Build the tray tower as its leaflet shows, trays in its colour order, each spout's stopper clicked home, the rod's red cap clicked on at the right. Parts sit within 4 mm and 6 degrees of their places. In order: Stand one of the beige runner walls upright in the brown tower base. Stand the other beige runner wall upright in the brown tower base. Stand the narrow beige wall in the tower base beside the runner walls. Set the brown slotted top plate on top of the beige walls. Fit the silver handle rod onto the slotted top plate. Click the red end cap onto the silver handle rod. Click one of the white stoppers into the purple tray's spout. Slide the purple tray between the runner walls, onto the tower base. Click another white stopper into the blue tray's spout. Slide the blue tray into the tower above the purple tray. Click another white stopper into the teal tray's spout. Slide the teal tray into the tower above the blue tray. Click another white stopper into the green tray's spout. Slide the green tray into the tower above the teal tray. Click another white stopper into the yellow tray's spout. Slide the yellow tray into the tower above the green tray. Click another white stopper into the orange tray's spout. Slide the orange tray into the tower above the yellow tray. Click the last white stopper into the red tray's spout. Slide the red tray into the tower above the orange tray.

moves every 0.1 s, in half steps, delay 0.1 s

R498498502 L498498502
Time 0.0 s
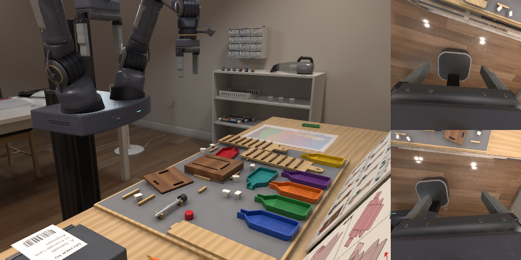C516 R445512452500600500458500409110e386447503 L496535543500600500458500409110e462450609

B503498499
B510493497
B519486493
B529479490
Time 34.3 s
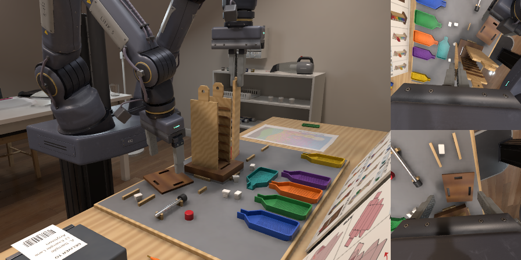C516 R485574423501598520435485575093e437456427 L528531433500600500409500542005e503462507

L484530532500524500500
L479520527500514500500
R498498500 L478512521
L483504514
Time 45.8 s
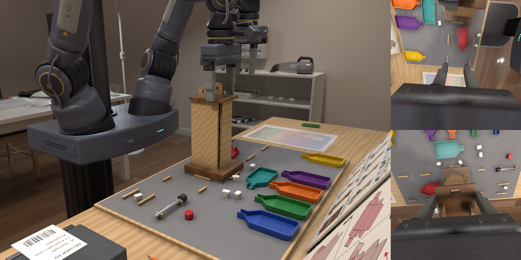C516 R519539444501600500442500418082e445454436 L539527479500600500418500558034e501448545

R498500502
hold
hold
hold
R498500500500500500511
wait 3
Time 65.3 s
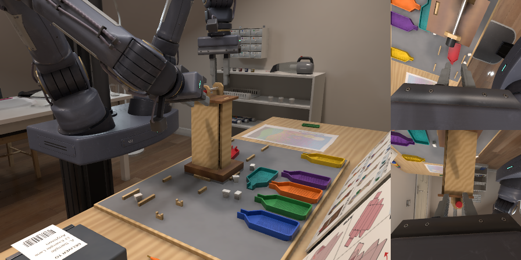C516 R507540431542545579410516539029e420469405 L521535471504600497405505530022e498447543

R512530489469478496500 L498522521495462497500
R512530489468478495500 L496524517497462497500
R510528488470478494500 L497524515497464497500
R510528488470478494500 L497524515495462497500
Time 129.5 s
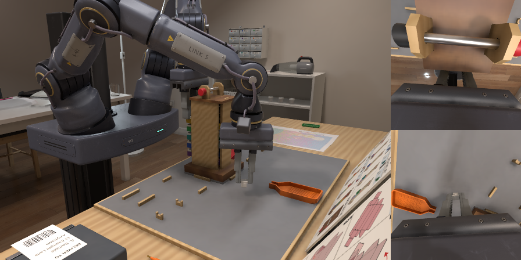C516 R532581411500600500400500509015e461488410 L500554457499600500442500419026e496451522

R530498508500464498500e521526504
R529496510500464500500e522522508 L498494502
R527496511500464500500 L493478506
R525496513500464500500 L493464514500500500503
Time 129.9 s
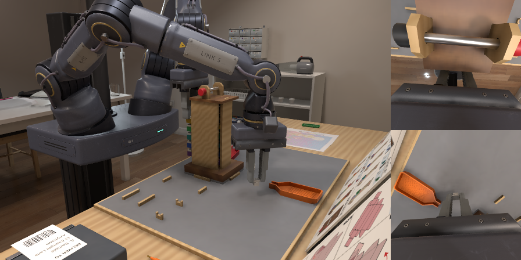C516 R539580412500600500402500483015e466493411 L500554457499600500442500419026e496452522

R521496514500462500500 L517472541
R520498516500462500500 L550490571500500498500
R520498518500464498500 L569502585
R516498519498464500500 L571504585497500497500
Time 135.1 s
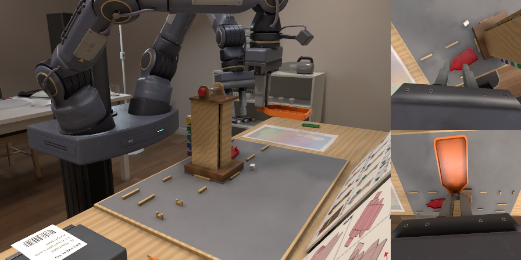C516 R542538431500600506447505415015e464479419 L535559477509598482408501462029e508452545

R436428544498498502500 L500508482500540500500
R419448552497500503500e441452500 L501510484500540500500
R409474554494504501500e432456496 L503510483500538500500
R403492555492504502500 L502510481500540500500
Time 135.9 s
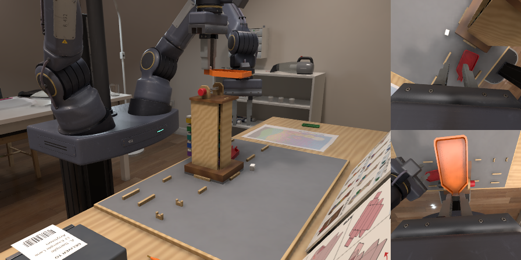C516 R509521451498600499445498416015e438458423 L537564469498598480402502519029e519460541

R400506556493504504500 L503510483500540500500
R403510555495506503500 L503510483500538498500
R412526556496504501500 L503510483500538498500
R421546552498504500500 L503510483500540500500
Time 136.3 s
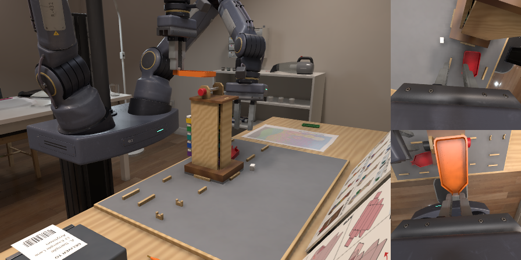C516 R489523463497600494442493418015e424451428 L538566466492598483411501546029e525465539

R455574536504502499500 L503510485500540500500
R489592523512500497500 L503510483500540500500e526532488
R510590508511498496500 L504510483500538500500
R518574498509498496500e547524472 L504510483500540500500
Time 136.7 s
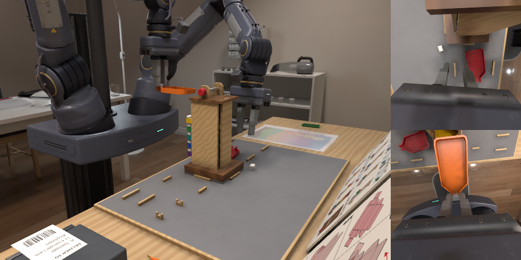C516 R479537471497600496441495419015e422450430 L538568462488598486429501570029e530471536

R514542497 L503510483500540498500
L501510485502540498500
L501510485502540500500
L503510485500540500500
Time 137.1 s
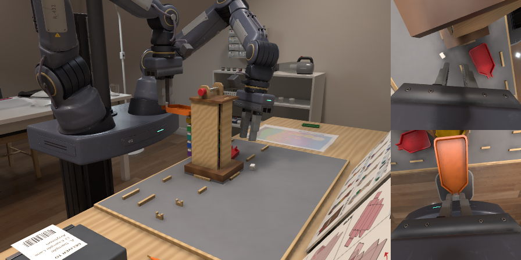C516 R481548470499600500442500419015e428453426 L540571458485598490452501588029e534477532

L504510483500538500500
L504510483500538498500
L503510485500540498500
L503508485500540500500
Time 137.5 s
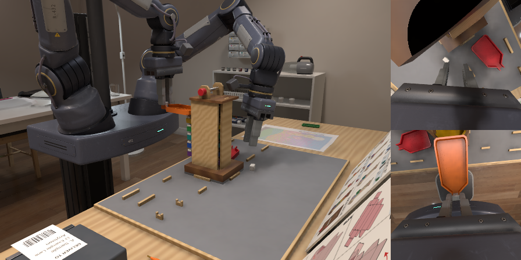C516 R481547470499600500442500419015e428453426 L541573455483598495479501598029e536483527

L505508485500540500500
L505510485500540500500
L505510485502540498500
L503510483502538498500
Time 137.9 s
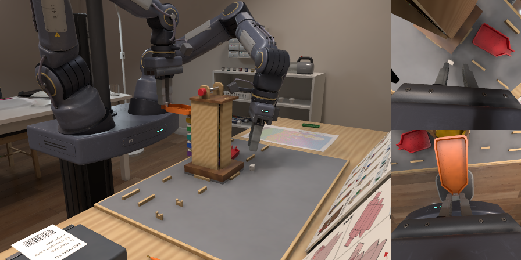C516 R481547470499600500442500419015e428453426 L542576451482598501509501600029e538488522

L503510483500540500500
L505510485500538500500
L504506491500524500500
hold
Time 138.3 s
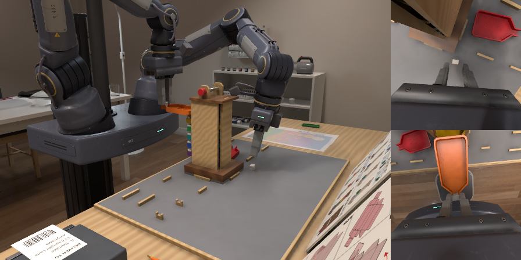C516 R481547470499600500442500419015e428453426 L543578448484598506537500593029e537493516

hold
hold
hold
R509500494 L495520505500498498500
R521500485 L491542508
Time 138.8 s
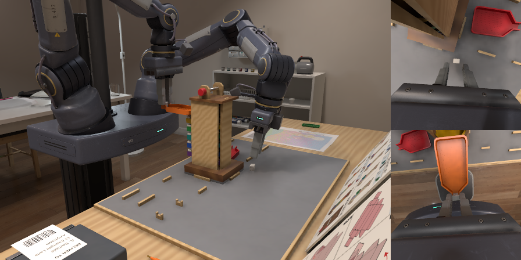C516 R481547470499600500442500419015e428453426 L543578447484598507540500592029e537494515

R532500479 L491544508500498500500
R536500476500500498500 L495528503498498500471
R543500470 L497512503
R544500468 L498502502500500500500
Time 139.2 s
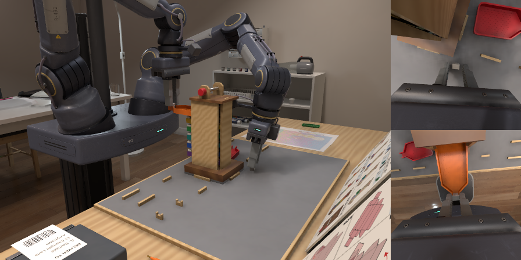C516 R488548466499600500442500419015e431455424 L542586448484599506539500592029e538497515

R546500466500500500500
R541500471
R530500477
R520500488e514514489
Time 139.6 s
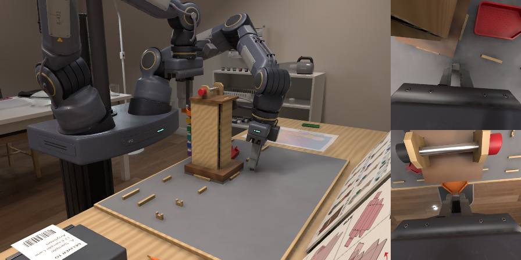C516 R497548459499600501442500419015e436458422 L542587448484599507539500592016e538497515

R509500494
hold
hold
R498498502
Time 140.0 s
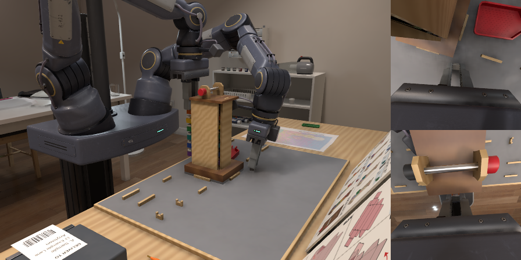C516 R500548457500600500442500418015e438460420 L542587448484599507539500592016e538497515

hold
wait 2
R498498500500500500510 L498478502
L498460502500498500500
L506464507500484500500
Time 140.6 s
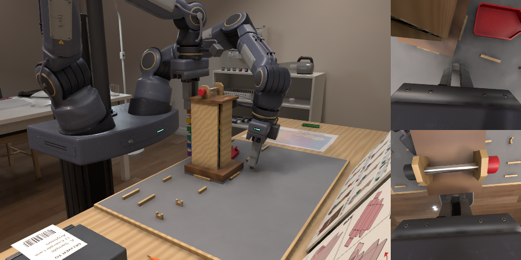C516 R500548457499600500442500418015e438460420 L542584448484599506539500592016e538496516

L512486516500470500500
L515496523500462500500
L509498525500460500500
L504496528500460500500
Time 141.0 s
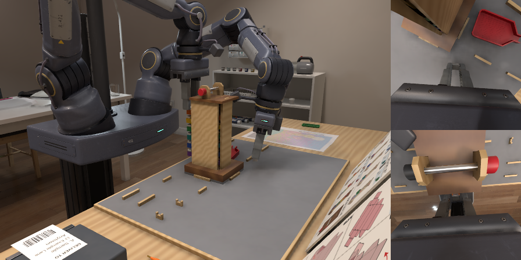C516 R500548457499600500442500418025e438460420 L544581452483599503518500598016e538492520

L501498533500460500500e506484536
L497496533500462500500
L495496534500462500500
L495496534500462500500
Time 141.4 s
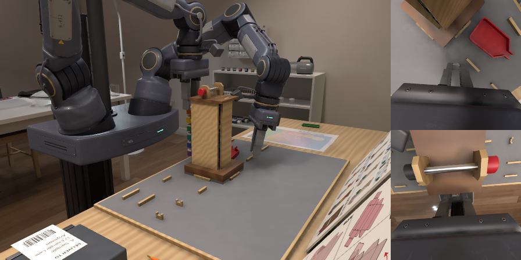C516 R500548457499600500442500418025e438460420 L545580458483599498489500599016e539488527

R497496503 L494498538500460500500
R493480506 L491498537500460500500
R484464503500500500540 L491496537500460500500
R468470474500500498540 L492496539500462500500
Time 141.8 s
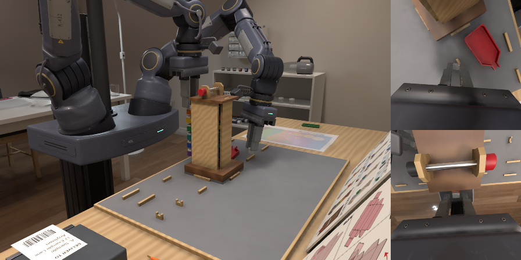C516 R499545458500600500442500419025e437459421 L543580465484599493461500592016e538482534

R453486441497500497540 L490496541500462500500
R445498424497500495540 L486498540500462500500
R445502424497500495540 L486498540500460500500
R448504421495500495540 L485498544500460500500
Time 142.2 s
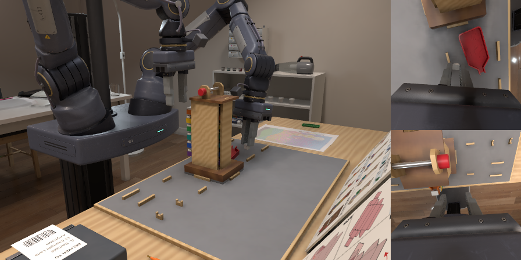C516 R490543446503600499442501419048e422455422 L541580474487599489436501577016e534475540

R454508418495500495540 L481496547500460500500
R466520419494500491540e455494510 L476496550500462500500
R482534416491500488500 L472500553500462502500
R501546420488500484500 L475510544500470502500
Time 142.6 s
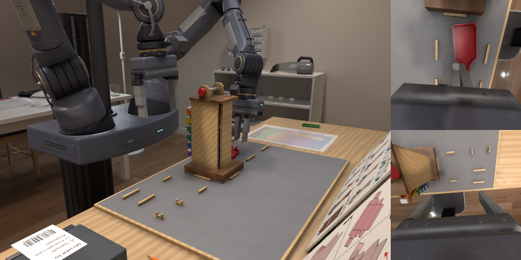C516 R482546428508600495442501419106e408452426 L537579484491598485417501555016e529468546

R516550433486500484500 L480518533500478500500
R516536460490500490500 L490514519
R507512486 L495504507500496500500
hold
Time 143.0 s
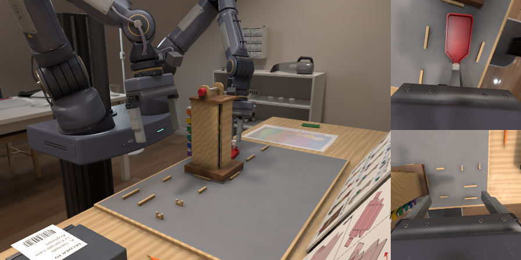C516 R484555416517598488442500418110e409454422 L534582489493598484410500543016e526465548

R498496502500500498500
R498498502
hold
hold
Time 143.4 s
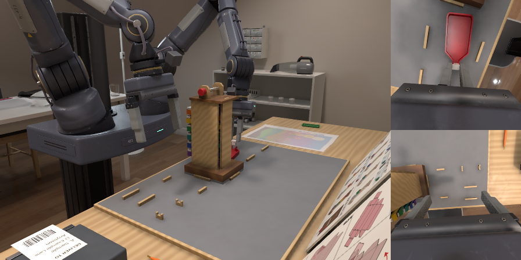C516 R484554416517598488442500418110e409454422 L534582490492598484410500543016e526465548

hold
R500500502
hold
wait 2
L498504502502500500500
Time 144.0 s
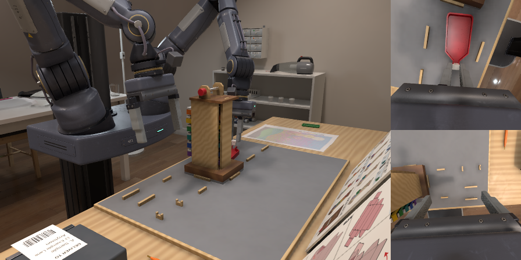C516 R485555417517598488442500418110e409454422 L534582489492598484410500543016e526465548

L498510502503500497500
L498518500
L498524500
L498530502
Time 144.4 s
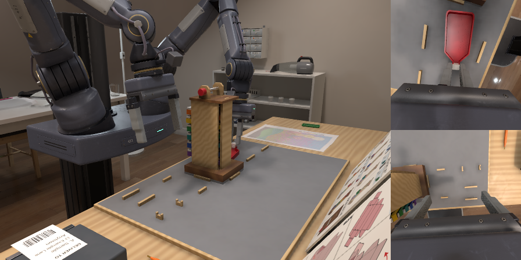C516 R485555416517598488442500418110e409454422 L534585490494599486410500543016e527465546

L498532502
L498534502
hold
L498514502
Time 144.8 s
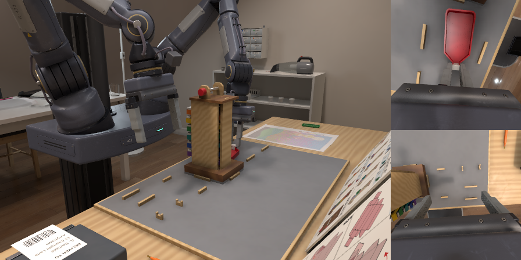C516 R484555417518598488442500418110e409454422 L534586489494599485410501543016e528466545

L498494502
L498476502
L498462500
L497470503
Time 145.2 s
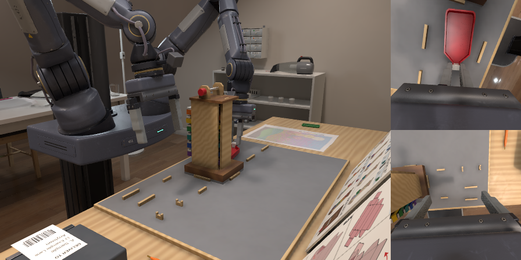C516 R485555416517598488442500418110e409454422 L534584489494599486410500543016e527466546

hold
hold
hold
hold
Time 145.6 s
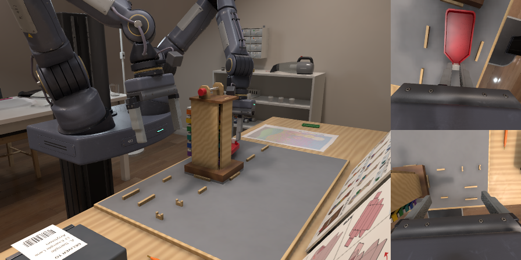C516 R485555416517598488442500418110e409454422 L534581490494599486410500543016e525464548

L473464518498484500500
L446430536498468500500
L434414545498460498500
L434416545500460498500
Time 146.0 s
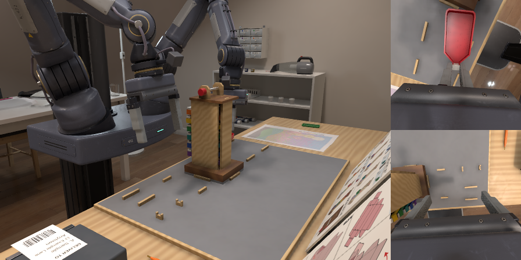C516 R485555417517598488442500418110e409454422 L527572494496599484404501529016e517457552

L436418544500462500500
L434418547498460500500
L436418544498460500500
L437420542500462500500
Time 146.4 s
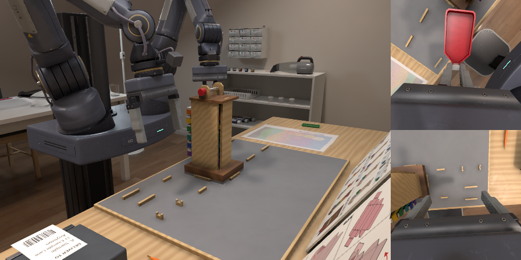C516 R485555416517598488442500418110e409454422 L514554504503598482400503500016e493447568

L437426532500462502500
L440438517498460502500
L443452494498460502500
L447466472500460502500
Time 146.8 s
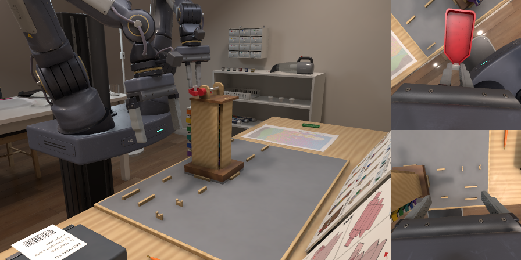C516 R484555417517598488442500418110e409454422 L501540509508598483404502471016e472448583

L450482447500460502500
L454494430500460502500
L456504417498460502500
L456510409498460502500
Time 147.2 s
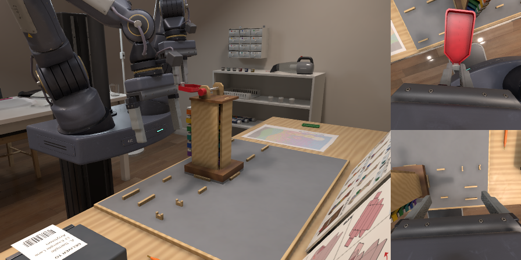C516 R484555417517598488442500418110e409454422 L491537497511598486416502445016e480446578

L458512409498460502500
L460512410498462502500
L468512419498466502500
L482514436498474502500
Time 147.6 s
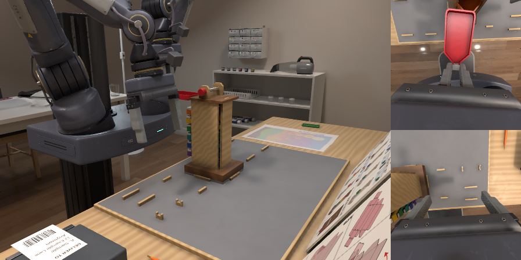C516 R485555416517598488442500418110e409454422 L483540477513599490434501425016e498447552

L494508464498484500500
L497502488498494500500
hold
hold
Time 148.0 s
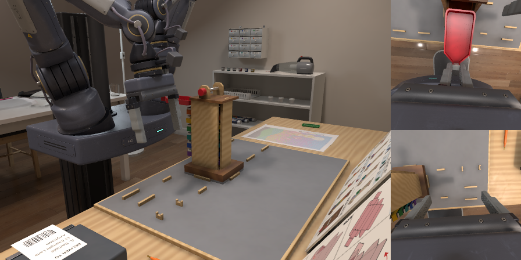C516 R484555416517598488442500418110e409454422 L481541470513599491442500418016e501448541

hold
hold
L501498504
hold
hold
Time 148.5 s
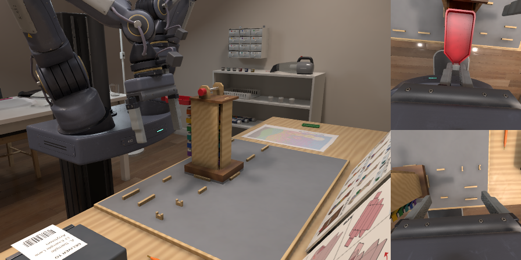C516 R484555416517598488442500418110e409454422 L481541471513599490442500418016e501448541

hold
L509500494
L519502486
L530502479e519510486
L538500476e521512485
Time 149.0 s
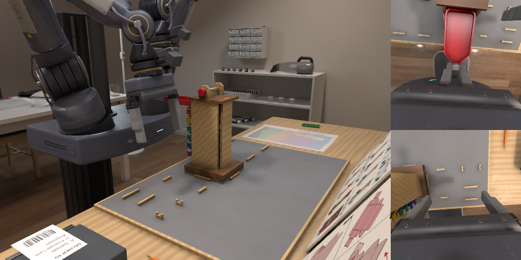C516 R484555416517598488442500418110e409454422 L484542469513599491442500419016e501449540

L543498470e519512484
L546498468500500498500e519514482
L546500468
L541500473
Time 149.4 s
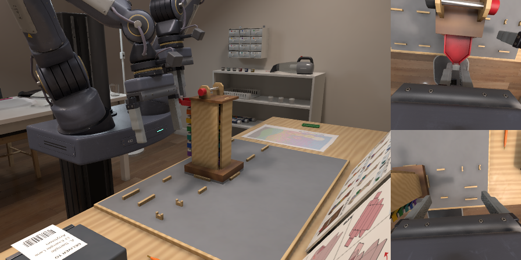C516 R484555416517598488442500418110e409454422 L494542462513599491442500419016e506452537

L531500481
L520500488
L509500494
hold
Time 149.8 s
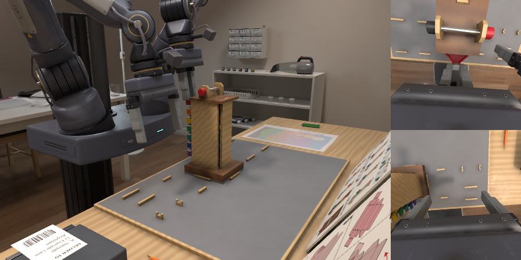C516 R484555416517598488442500418110e409454422 L500542458513599491442500419016e508454534

hold
hold
L498498502500500500510
hold
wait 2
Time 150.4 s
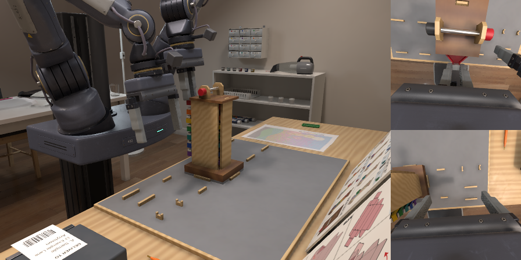C516 R484555416517598488442500418110e409454422 L500542458513599491442500419016e509454533

hold
hold
L497488505
L490468508
L496458531498500500540
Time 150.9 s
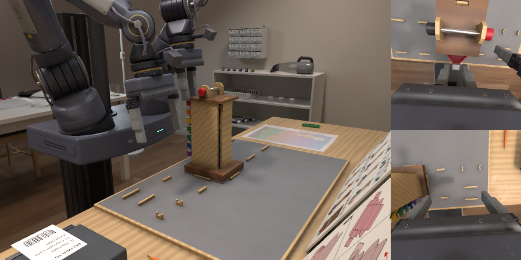C516 R485555416517598488442500418110e409454422 L500541458513599491442500419026e508454534

L513464569498500500540
L527474598500500500540
L531476608500500500540
L531478606500500500540
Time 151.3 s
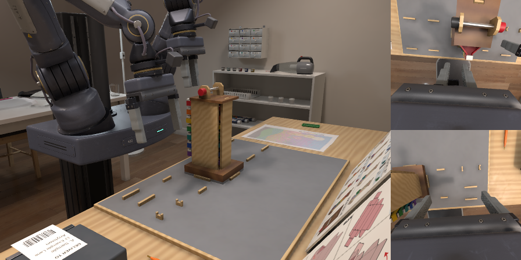C516 R484555416517598488442500418110e409454422 L502534470513599490442500419028e504449549

L532478604502500500540
L523482581502500500540
L511490541502500500538
hold
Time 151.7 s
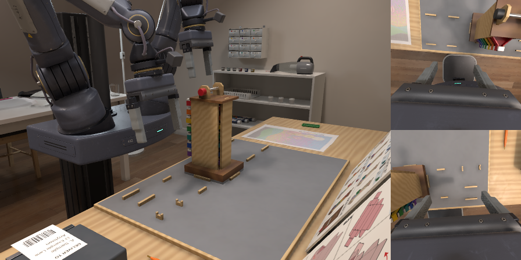C516 R484555417517598488442500418110e409454422 L508530490514599490442500419086e490446570

hold
L498500500
hold
hold
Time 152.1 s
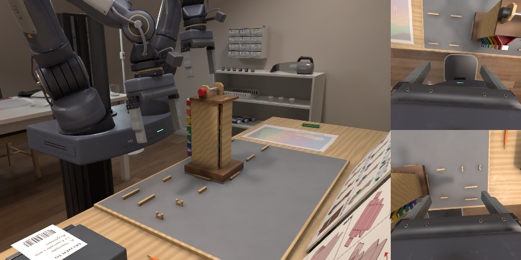C516 R485555416517598488442500418110e409454422 L509529491514599491442500419109e489446570

hold
hold
hold
hold
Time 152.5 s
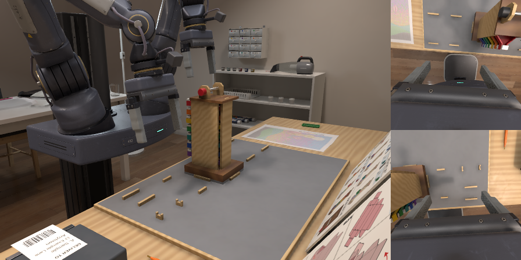C516 R485555416517598488442500418110e409454422 L508529491514599491442500419109e490446570

hold
hold
